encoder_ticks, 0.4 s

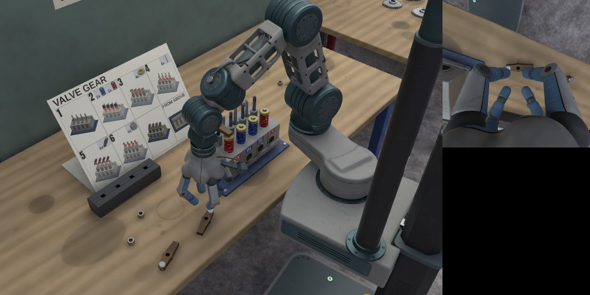R joints 24 -92 13 118 0 49 10, 338 241 100, 0 -1 -100, 53 84 -1, 40, tips 0 -30 158, 29 0 157, 0 30 158, -30 0 158. Torso joints 587. Base. Camera -172 883 996, 43 -61 -67, -82 -58 -1
2320,1004,2200,3392,2050,2603,2163,40,0,-30,158,29,0,157,0,30,158,-30,0,158,587,0,0,2048

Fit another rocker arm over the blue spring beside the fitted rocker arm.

2314,1002,2236,3402,2048,2551,2159,40,0,-30,158,29,0,157,0,30,158,-30,0,158,587,0,0,2048
